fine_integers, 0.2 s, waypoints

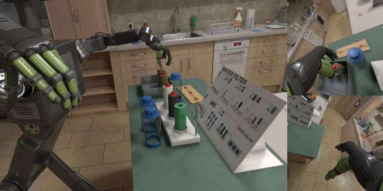R 308 -381 463, 0 0 -100, 100 0 0, 96, tips 15 -12 123, 21 106 124, 4 106 125, -13 107 122, -28 104 102. L 403 572 221, 1 -1 -100, -77 -64 0, 37, tips 15 -21 124, 24 -73 126, 6 -72 125, -10 -40 66, -21 -40 59. Base. Camera 543 -652 595, -21 88 -42, 98 19 -9
30783,-38146,46282,-22201,-22210,-3,9600,1494,-1202,12307,2111,10564,12424,395,10632,12533,-1255,10667,12163,-2815,10435,10223,40310,57241,22055,28423,-13309,273,3652,1469,-2109,12432,2357,-7283,12553,588,-7239,12526,-968,-3987,6619,-2101,-3965,5908,0,0,0

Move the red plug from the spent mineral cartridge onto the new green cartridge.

30791,-38157,46281,-22206,-22208,2,9600,1492,-1200,12307,2113,10562,12425,393,10631,12533,-1256,10666,12164,-2816,10434,10224,39251,61809,21605,29040,-11932,160,3679,1467,-2121,12433,2354,-7284,12550,588,-7311,12528,-973,-3979,6620,-2077,-3962,5904,-4,3,-5
